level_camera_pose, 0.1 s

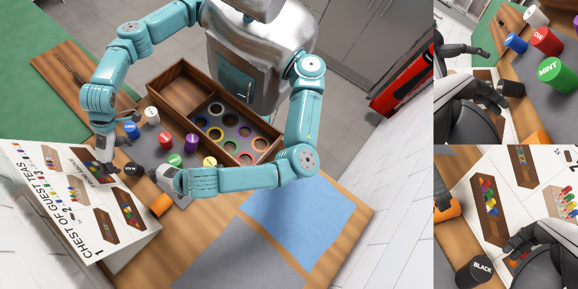R -269 714 296, 15 97 17, -38 22 -90, 73, tips 15 3 124, 21 91 125, 4 91 125. L -120 725 204, -16 97 -16, 81 4 -59, 74, tips 15 -2 124, 21 -92 125, 4 -92 125. Base. Camera 844, 3 90 43, 100 -3 0
R433678324515597517462522410073t500500500i500500500m500500500 L470681301484597484581504441074t500500500i500500500m500500500 B500500500

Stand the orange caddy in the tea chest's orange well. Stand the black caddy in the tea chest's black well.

R433682321515597518463522410071t500501500m500499500 L467687299483597482575501434073t500499500m500502500
